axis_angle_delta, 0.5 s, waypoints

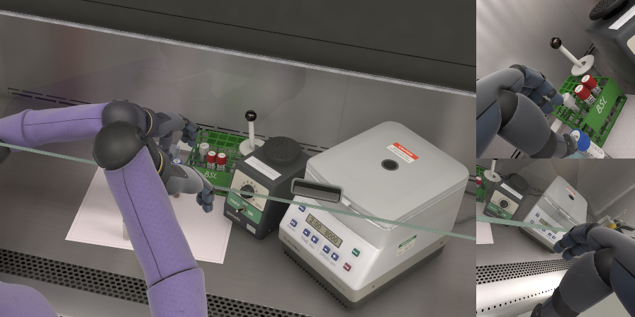R 522 11 332, 0 0 -100, 100 0 0, 83, tips 17 -11 104, 26 92 107, 7 92 107. L 723 365 136, 27 9 -96, -92 -28 -28, 41, tips 17 -12 106, 26 -68 107, 7 -68 107. Camera 82 -784 1180, 44 64 -63, 85 -53 6

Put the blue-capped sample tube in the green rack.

right position: 0.0 0.0 0.0; rotation: 0.79 -0.61 -0.10 0.1
left position: -0.3 0.0 -0.1; rotation: 0.06 0.00 1.00 0.7; gripper: 4.1; thumb: 0.0 0.0 0.0; index: 0.0 0.0 0.0; middle: 0.0 0.0 0.0
